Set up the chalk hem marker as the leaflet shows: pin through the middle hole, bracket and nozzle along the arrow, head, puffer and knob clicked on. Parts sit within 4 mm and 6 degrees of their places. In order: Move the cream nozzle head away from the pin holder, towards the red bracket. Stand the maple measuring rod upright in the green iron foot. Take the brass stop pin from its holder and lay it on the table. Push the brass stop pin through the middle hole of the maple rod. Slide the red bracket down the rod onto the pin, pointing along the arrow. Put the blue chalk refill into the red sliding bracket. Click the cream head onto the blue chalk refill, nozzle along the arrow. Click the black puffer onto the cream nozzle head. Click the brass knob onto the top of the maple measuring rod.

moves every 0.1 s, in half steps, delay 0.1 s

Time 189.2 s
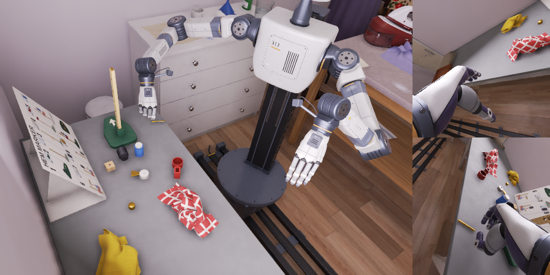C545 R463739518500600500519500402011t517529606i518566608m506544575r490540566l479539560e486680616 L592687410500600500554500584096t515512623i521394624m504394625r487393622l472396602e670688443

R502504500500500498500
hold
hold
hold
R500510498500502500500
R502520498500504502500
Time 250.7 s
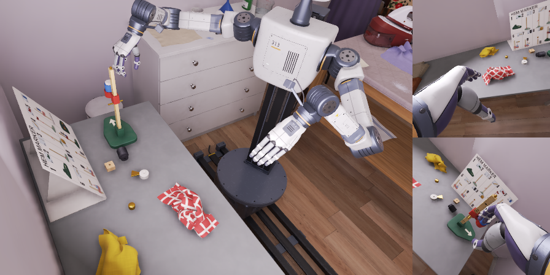C545 R446675509504600498434501425049t515515624i524579625m507579625r490540566l479539560e477662601 L564676420475594523567500574096t515512623i521394624m504394625r487393622l472396602e658682439

R552566424500486500500e494526453
R542572417500478500500e495530445
R532570415500474500500e497534441
R529574413500470502500
R525574412500468502500
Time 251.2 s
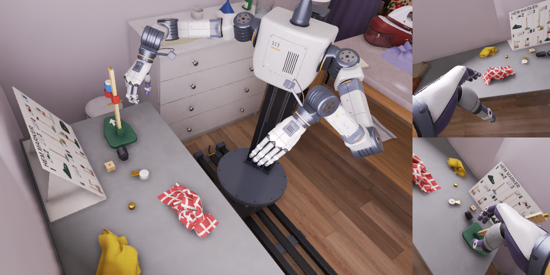C545 R458693488504600499448502414049t515515624i524579625m507579625r490540566l479539560e476670590 L564676420475594523567500574096t515512623i521394624m504394625r487393622l472396602e658682439

R521574412500468502500
R517574409500468502500
R515574411498468502500
R511574413498468502500
R509576412498468504500
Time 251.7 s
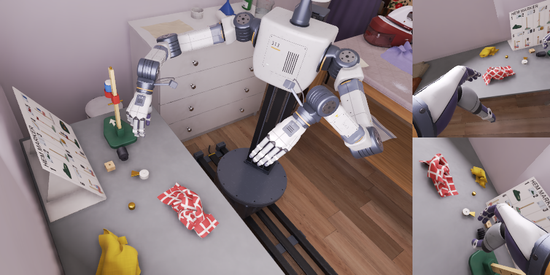C545 R463712465503600500475501403049t515515624i524579625m507579625r490540566l479539560e478679570 L564676420475594523567500574096t515512623i521394624m504394625r487393622l472396602e657682439

R507574410498468504500
R505574412498468504500
R501568426500474502500
R501558442500480502500
R500542464498486502500
